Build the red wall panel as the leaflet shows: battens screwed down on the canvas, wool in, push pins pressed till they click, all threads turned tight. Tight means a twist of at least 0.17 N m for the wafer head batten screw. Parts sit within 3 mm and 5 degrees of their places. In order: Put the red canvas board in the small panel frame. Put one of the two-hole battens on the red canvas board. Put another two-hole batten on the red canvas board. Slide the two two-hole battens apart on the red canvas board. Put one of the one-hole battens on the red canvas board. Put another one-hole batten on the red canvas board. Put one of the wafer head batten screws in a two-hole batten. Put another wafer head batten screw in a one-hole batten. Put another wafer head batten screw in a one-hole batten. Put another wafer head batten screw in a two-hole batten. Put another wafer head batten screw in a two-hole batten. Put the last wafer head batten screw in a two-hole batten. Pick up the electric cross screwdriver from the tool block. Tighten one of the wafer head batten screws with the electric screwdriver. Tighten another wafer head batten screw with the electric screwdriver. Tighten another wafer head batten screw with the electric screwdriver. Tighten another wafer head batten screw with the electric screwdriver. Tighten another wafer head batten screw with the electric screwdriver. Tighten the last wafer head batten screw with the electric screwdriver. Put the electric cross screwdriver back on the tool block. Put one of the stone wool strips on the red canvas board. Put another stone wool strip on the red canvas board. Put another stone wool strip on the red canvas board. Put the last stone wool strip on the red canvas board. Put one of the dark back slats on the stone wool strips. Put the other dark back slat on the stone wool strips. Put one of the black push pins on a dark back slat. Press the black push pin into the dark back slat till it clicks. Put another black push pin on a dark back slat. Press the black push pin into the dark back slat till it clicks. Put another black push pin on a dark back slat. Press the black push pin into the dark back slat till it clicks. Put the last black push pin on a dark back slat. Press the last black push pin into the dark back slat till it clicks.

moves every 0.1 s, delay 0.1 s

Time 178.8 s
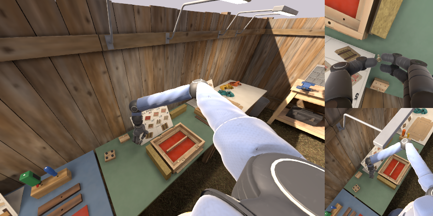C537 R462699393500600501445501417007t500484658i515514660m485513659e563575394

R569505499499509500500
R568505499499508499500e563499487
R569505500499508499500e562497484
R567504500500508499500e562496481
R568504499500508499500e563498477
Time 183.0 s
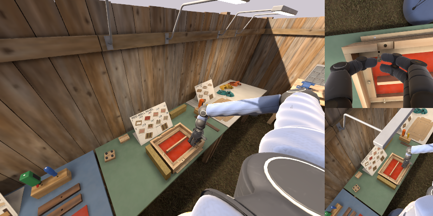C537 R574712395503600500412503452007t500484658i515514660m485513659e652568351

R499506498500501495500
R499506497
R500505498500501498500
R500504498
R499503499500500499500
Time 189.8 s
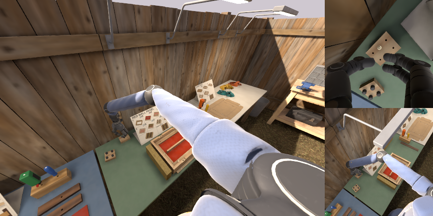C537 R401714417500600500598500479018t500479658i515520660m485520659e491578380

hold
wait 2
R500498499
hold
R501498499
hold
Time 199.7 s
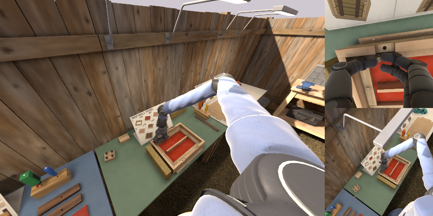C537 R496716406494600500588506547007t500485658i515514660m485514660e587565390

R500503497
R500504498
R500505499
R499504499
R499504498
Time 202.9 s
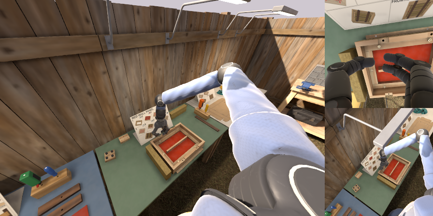C537 R497691404499600500589501547019t500479659i515520660m485520660e591549390

R499492499500500499500
hold
hold
hold
hold
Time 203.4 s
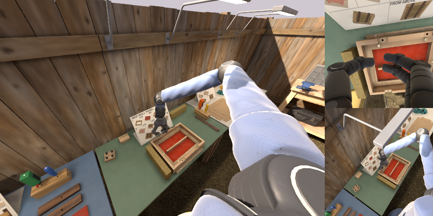C537 R497688404500600500589500546019t500479659i515520660m485520660e590549390

hold
R501499498
hold
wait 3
B500497500
B500493501
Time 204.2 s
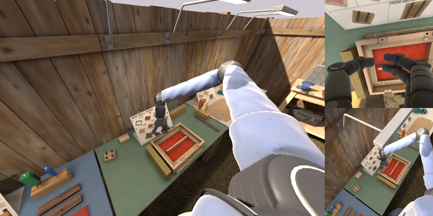C537 R497688404500600500589500546019t500479659i515520660m485520660e591549390

B500490502
B499486502
B499483503
B499480504
B499476504
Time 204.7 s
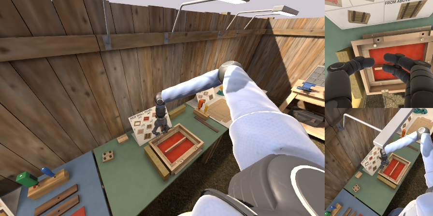C537 R498688404500600500589500546019t500479659i515520660m485520660e592549390

B499473504
B499470504
B499467505
B499464506
B499462506
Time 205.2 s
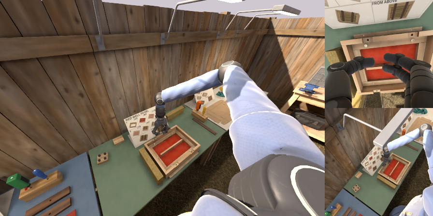C537 R498688404500600500589500546019t500479659i515520660m485520660e592549391

B498460506
B498458506
R499498498 B498456507
B499454507
B499453507
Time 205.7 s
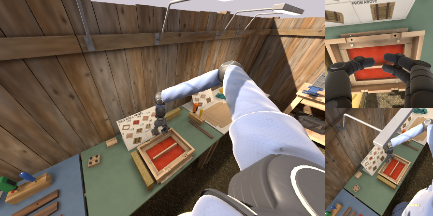C537 R497688404500600500589500546019t500479659i515520660m485520660e590549390

B498451508
B498450508
B498449508
B498449508
B498449508
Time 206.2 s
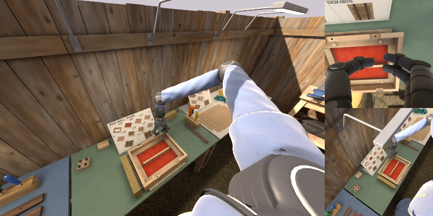C537 R497688404500600500589500547019t500479659i515520660m485520660e592549391

B499448508
B499449508
B498449508
B498450508
B498452507
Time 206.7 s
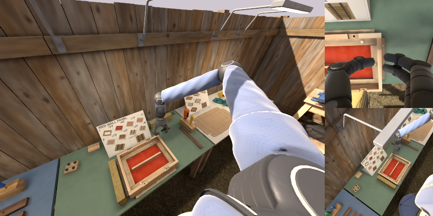C537 R497689404500600500589500547019t500479659i515520660m485520660e592549391

B498452507
B499454507
B499455507
B498457507
B498460507
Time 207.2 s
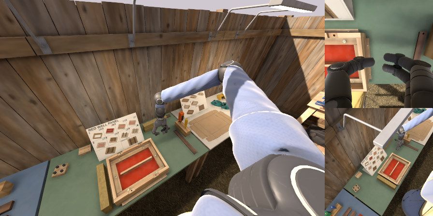C537 R497688404500600500589500546019t500479659i515520660m485520660e592549391

B499462506
B499464505
B499467505
B499471505
B499473504
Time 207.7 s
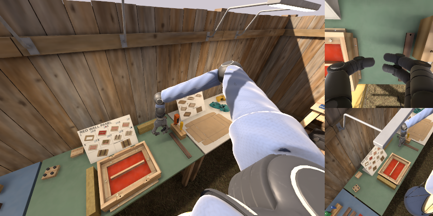C537 R497688404500600500589500546019t500479659i515520660m485520660e590549389

B499476504
B499480503
B499483503
B500486502
B500490501
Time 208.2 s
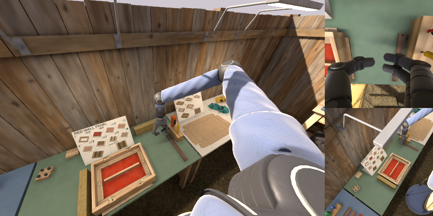C537 R497688404500600500589500547019t500479659i515520660m485520660e590549390

B500493501
hold
hold
hold
Rt500498501i500501501m500502501
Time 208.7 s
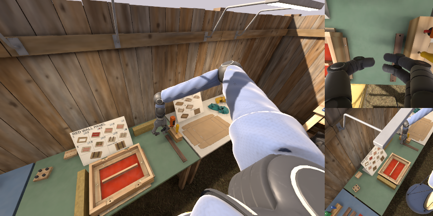C537 R497688404500600500589500547019t500479659i515520660m485520660e590549390

Rt500487511i500513511m500514511
Rt500465520i500538520m500538520
Rt500443517i500558517m500558517
Rt500449507i500554506m500554506
hold
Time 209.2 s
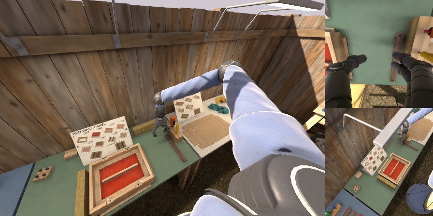C537 R497688404500600500589500546129t500424680i515576681m485576681e590549390

Rt500483497i500514497m500515497
Rt500492498
Ri500502499
R501495498t500506499i500494499m500493500
R502486498t500512499i500489499m500488500
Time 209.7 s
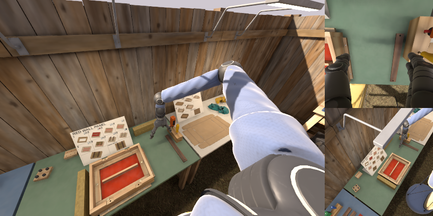C537 R497688404500600500589500547152t500409677i515590678m485591678e591548389

R509476499i500489499m500489499
R524468501500499500500t500509499i500489499m500490499
R537465510t500507500i500488500m500489500
R541467529500499500500t500507500i500487500m500488500e536486484
R537472546t500506500i500487500m500488500e522488489
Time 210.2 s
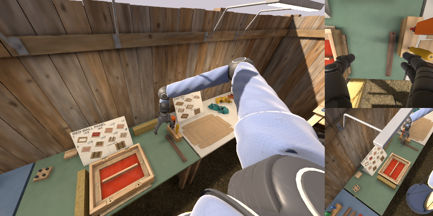C537 R509675407499600500588500547123t500425677i515570678m485571678e606541383

R531476556t500507500i500487500m500488500e510490494
R525481555500499499500t500507500i500487500m500488500
R519485549t500508500i500487500m500488500
R515487541t500509500i500487500m500488500
R511490530t500510500i500488500m500488500
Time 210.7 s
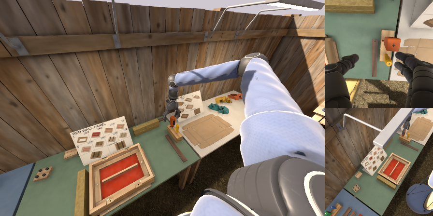C537 R524664437499600499587501549090t500437677i515548678m485551678e609537381

R507492519t500510500i500495500m500488500
R504495511t500510500i500495500m500495500
R502497506t500510500m500496500
R500498502t500512500m500498500
Rt500504500i500496500m500495500
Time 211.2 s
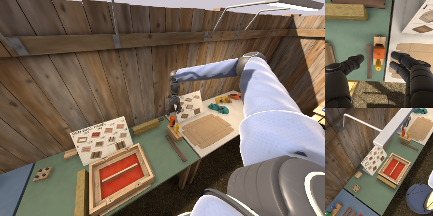C537 R526663444500600500587500549067t500451677i515540678m485541678e607537382

Rt500501500i500499500m500499500
R500498498t500503500i500498500m500498500
Rt500514498i500492499m500492499
Rt500501500i500501500m500500499
Rt500499500m500502500
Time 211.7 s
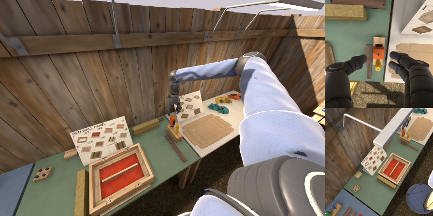C537 R526663444500600500587500549050t500463676i515535677m485535678e607537382

Rt500496501
hold
hold
R499506497m500501500
R499515497500500499500
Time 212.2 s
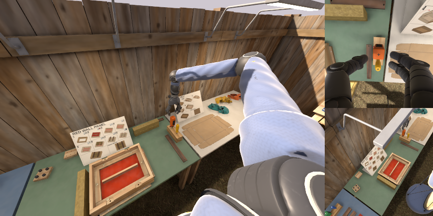C537 R526665444500600500587500549058t500459677i515539678m485539678e607537382

R500527497e490512506
R499534498e488515507
R500539498
R500539498
R501536498
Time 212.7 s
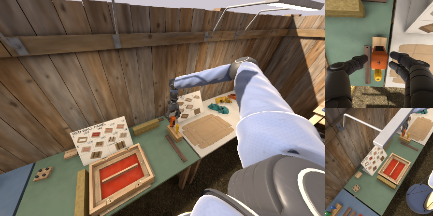C537 R526682443501600500587499549058t500459677i515539678m485539678e602545385

R500531498
R499524498
R500517498
R500510498
R500506499
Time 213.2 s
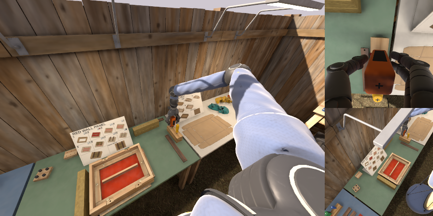C537 R526695443501600500587499549058t500459677i515539678m485539678e600552386

R499502499500499500500
hold
hold
hold
R500498498t500505500i500495500m500495500
hold
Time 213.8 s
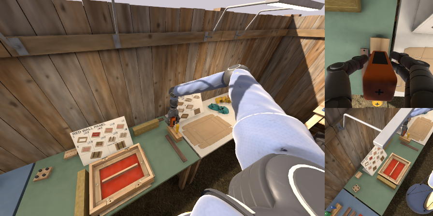C537 R526696443501600500587500549056t500460677i515538678m485539678e599552386

Rt500505500
Rt500506500i500496500m500495500
Rt500506500i500496500m500495500
Rt500506500i500496500
Rt500506500i500496500m500495500
